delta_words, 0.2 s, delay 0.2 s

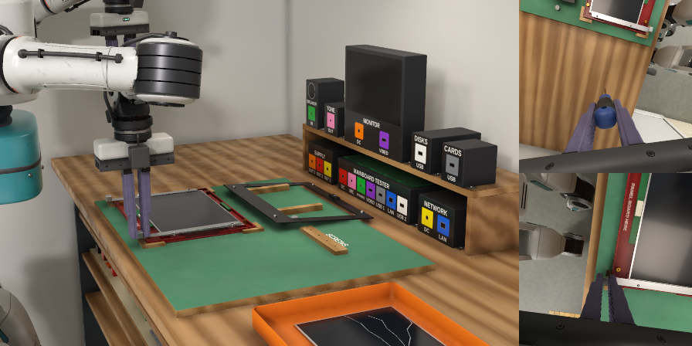R -219 449 1331, 1 100 1, 92 -1 38, 11. L -314 265 1806, 0 100 0, -70 0 -71, 31. Base. Camera 489, 0 25 97, 100 2 0

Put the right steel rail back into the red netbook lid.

R down 4 tipaway 0 open 15 L right 0 close 31 B500500500
